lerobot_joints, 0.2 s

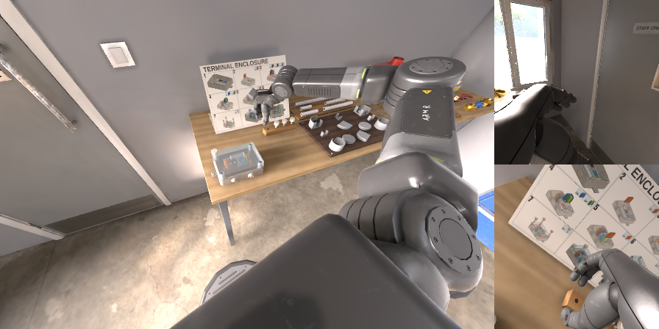R joints 112 67 -123 94 72 -48 46, 532 -420 123, -1 1 -100, 98 -17 -1, 41, tips 15 19 124, 24 74 125, 6 74 125, -10 40 66, -21 39 59. L joints 77 121 -30 139 76 -72 102, 293 443 449, 74 -9 -66, -40 -86 -33, 96, tips 15 12 123, 21 -106 124, 4 -106 125, -13 -107 122, -28 -104 102. Torso joints 346. Base. Head -32 50. Camera 58 -42 553, 53 -34 -78, -54 -84 0
{"right_j1.pos": 111.6, "right_j2.pos": 66.6, "right_j3.pos": -123.0, "right_j4.pos": 93.6, "right_j5.pos": 71.5, "right_j6.pos": -47.7, "right_j7.pos": 46.5, "right_grip.pos": 42, "right_thumb_x.pos": 14.9, "right_thumb_y.pos": 18.8, "right_thumb_z.pos": 123.9, "right_index_x.pos": 23.7, "right_index_y.pos": 74.4, "right_index_z.pos": 125.1, "right_middle_x.pos": 5.8, "right_middle_y.pos": 74.2, "right_middle_z.pos": 125.2, "right_ring_x.pos": -10.1, "right_ring_y.pos": 40.4, "right_ring_z.pos": 65.9, "right_little_x.pos": -21.2, "right_little_y.pos": 39.4, "right_little_z.pos": 59.5, "left_j1.pos": 76.8, "left_j2.pos": 121.4, "left_j3.pos": -29.9, "left_j4.pos": 139.1, "left_j5.pos": 75.6, "left_j6.pos": -71.6, "left_j7.pos": 101.8, "left_grip.pos": 100, "left_thumb_x.pos": 15.0, "left_thumb_y.pos": 12.0, "left_thumb_z.pos": 123.1, "left_index_x.pos": 21.1, "left_index_y.pos": -105.6, "left_index_z.pos": 124.2, "left_middle_x.pos": 4.0, "left_middle_y.pos": -106.2, "left_middle_z.pos": 125.3, "left_ring_x.pos": -12.6, "left_ring_y.pos": -106.9, "left_ring_z.pos": 121.5, "left_little_x.pos": -28.2, "left_little_y.pos": -104.4, "left_little_z.pos": 102.2, "t1.pos": 346.1, "forward.pos": 0.0, "left.pos": 0.0, "turn_left.pos": 0.0, "pan.pos": -32.3, "tilt.pos": 50.5}

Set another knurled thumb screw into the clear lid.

{"right_j1.pos": 108.5, "right_j2.pos": 68.9, "right_j3.pos": -120.5, "right_j4.pos": 84.5, "right_j5.pos": 89.7, "right_j6.pos": -40.9, "right_j7.pos": 13.3, "right_grip.pos": 43, "right_thumb_x.pos": 15.1, "right_thumb_y.pos": 18.9, "right_thumb_z.pos": 123.8, "right_index_x.pos": 24.1, "right_index_y.pos": 75.2, "right_index_z.pos": 124.9, "right_middle_x.pos": 5.8, "right_middle_y.pos": 74.3, "right_middle_z.pos": 125.2, "right_ring_x.pos": -10.1, "right_ring_y.pos": 40.4, "right_ring_z.pos": 65.9, "right_little_x.pos": -21.6, "right_little_y.pos": 39.5, "right_little_z.pos": 59.2, "left_j1.pos": 76.8, "left_j2.pos": 121.4, "left_j3.pos": -29.8, "left_j4.pos": 139.1, "left_j5.pos": 75.5, "left_j6.pos": -71.6, "left_j7.pos": 101.9, "left_grip.pos": 100, "left_thumb_x.pos": 15.0, "left_thumb_y.pos": 12.0, "left_thumb_z.pos": 123.1, "left_index_x.pos": 21.1, "left_index_y.pos": -105.6, "left_index_z.pos": 124.2, "left_middle_x.pos": 4.0, "left_middle_y.pos": -106.2, "left_middle_z.pos": 125.3, "left_ring_x.pos": -12.6, "left_ring_y.pos": -106.9, "left_ring_z.pos": 121.5, "left_little_x.pos": -28.2, "left_little_y.pos": -104.4, "left_little_z.pos": 102.2, "t1.pos": 346.1, "forward.pos": 0.1, "left.pos": -0.2, "turn_left.pos": 0.0, "pan.pos": -32.3, "tilt.pos": 50.5}
